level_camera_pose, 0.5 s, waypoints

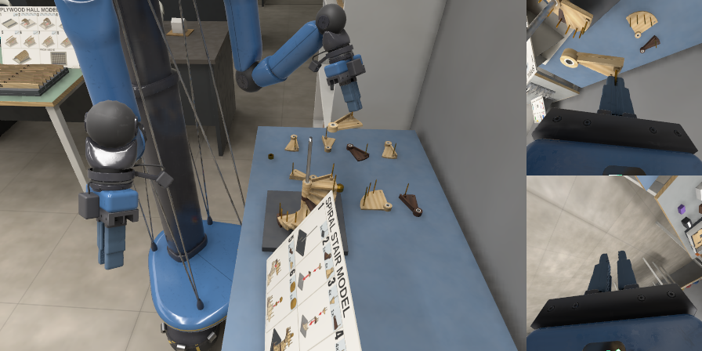R -264 485 375, -10 87 -49, 71 -28 -64, 16. L 235 463 846, 32 86 -39, 78 0 63, 3. Base. Camera 1544, -1 64 77, 100 2 0
R434621344490587451571472436016 L559616462532586461578500563003 B500500500

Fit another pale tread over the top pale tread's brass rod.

L549610454531587462578500563000
